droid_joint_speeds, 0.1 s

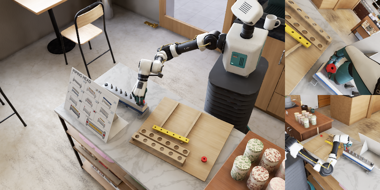R joints 20 61 112 58 -78 14, 500 -429 924, 0 1 -100, 99 10 0, 21, tips 10 28 124, 24 62 125, 7 66 125, -10 40 61, -21 39 56. Torso joints 264. Base. Camera 1431 194 2160, -57 -38 -73, -50 86 -6

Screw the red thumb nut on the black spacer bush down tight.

[0.37, -0.81, 0.05, -1.23, -1.03, 0.76, 0.94, 0.010, 0.008, 0.002, 0.005, 0.011, 0.005, 0.000, 0.000, 0.000, 0.001, -0.001, -0.025, -0.001, 0.010, -0.005, 0.000, 0.000, 0.000, 0.00]
